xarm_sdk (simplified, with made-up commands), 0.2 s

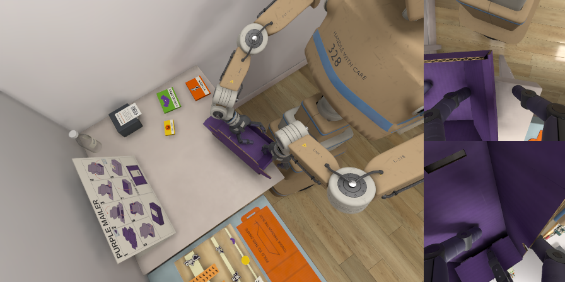R 356 -15 28, -48 51 -72, -86 -13 49, 49, tips 0 -26 143, 0 40 148. L 337 100 36, 3 -3 -100, -37 93 -4, 58, tips 0 34 145, 0 -41 146. Base. Camera 603 254 971, -7 -34 -94, -92 39 -7
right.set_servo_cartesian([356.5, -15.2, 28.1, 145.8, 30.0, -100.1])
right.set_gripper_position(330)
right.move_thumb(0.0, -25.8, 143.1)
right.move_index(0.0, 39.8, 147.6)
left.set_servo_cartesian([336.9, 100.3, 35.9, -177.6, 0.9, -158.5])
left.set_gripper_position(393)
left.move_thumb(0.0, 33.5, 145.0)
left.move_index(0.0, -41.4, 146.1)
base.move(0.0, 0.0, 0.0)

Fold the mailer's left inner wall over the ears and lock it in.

right.set_servo_cartesian([354.2, -17.4, 23.1, 145.0, 29.2, -100.9])
right.set_gripper_position(367)
right.move_thumb(0.0, -37.5, 146.3)
right.move_index(0.0, 33.1, 146.4)
left.set_servo_cartesian([338.2, 96.8, 37.5, -178.5, 0.6, -158.1])
left.set_gripper_position(300)
left.move_thumb(0.0, 29.9, 145.2)
left.move_index(0.0, -31.3, 145.7)
